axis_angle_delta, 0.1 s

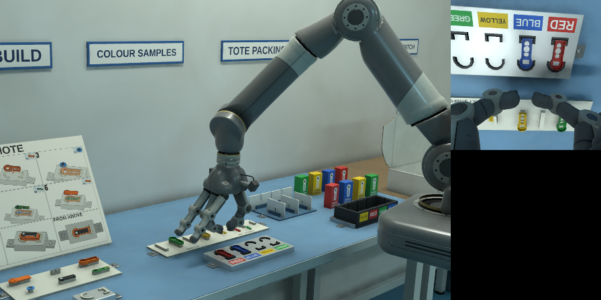R 556 184 54, 0 3 -100, 19 98 3, 16, tips 0 -21 158, 30 124 157, 0 18 160, -30 123 158. Camera -378 1419 605, 59 -78 -21, -79 -61 3

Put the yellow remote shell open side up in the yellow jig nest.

position: 4.6 -0.9 -0.2; rotation: 0.96 -0.29 0.00 1.6; thumb: 0.0 0.0 0.0; index: 0.0 0.0 0.0; middle: 0.0 0.0 0.0; ring: 0.0 0.1 -0.1
